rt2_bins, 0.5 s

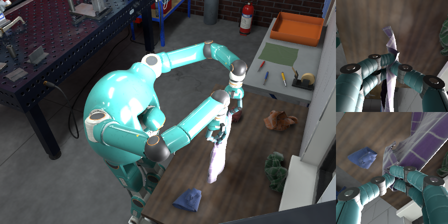R 468 -38 1112, 1 0 -100, 69 73 0, 0, tips 0 -5 142, 12 5 144, -12 8 145. L 471 186 1073, 2 -25 -97, 100 5 1, 0, tips 0 4 142, 12 -4 144, -12 -5 144. Base. Camera 658 -836 2078, -33 63 -70, 91 42 -4

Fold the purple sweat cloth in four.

0 128 125 127 128 128 107 254 128 128 128 128 128 128 128 128 128 126 133 154 148 131 118 255 128 128 128 128 128 128 128 128 128 128 128 128
